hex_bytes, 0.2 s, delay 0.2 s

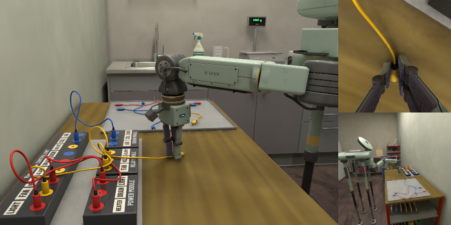R 18 337 793, 4 100 2, -53 0 85, 12. Base. Camera 357, 0 27 96, 100 0 0

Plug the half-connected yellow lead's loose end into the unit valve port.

8298107327FB83D800E78800800800
